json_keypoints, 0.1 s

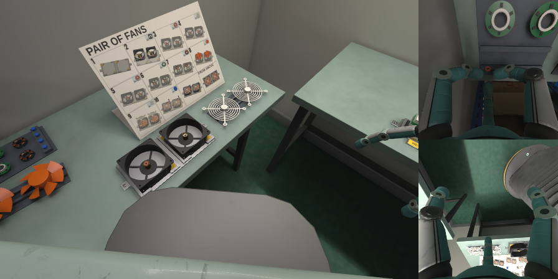R 297 -354 196, 0 0 -100, -24 97 0, 142, tips 0 -82 147, 71 41 147, -71 41 147. L 298 765 38, 1 0 -100, -16 -99 0, 21, tips 0 18 132, 16 -9 132, -16 -9 132. Base. Camera 96 7 542, 57 5 -82, 8 -100 0
{"right": {"points": [296.9, -354.3, 315.6, 316.4, -433.2, 195.8, 278.1, -275.7, 195.4], "thumb": [0.0, -81.8, 146.7], "index": [70.7, 40.8, 146.7], "middle": [-70.7, 40.8, 146.7]}, "left": {"points": [297.6, 765.0, 157.9, 295.0, 744.6, 37.9, 301.4, 785.1, 37.9], "thumb": [0.0, 18.3, 132.2], "index": [16.4, -9.0, 132.2], "middle": [-16.1, -9.2, 132.3]}, "base": [0.0, 0.0, 0.000]}

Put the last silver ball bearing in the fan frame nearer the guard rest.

{"right": {"points": [297.0, -354.2, 315.6, 316.5, -433.0, 195.7, 278.2, -275.5, 195.5]}, "left": {"points": [297.6, 763.4, 158.0, 295.0, 743.0, 38.0, 301.5, 783.6, 38.0], "index": [16.1, -8.9, 132.2], "middle": [-16.0, -9.1, 132.2]}, "base": [0.1, 0.0, 0.000]}
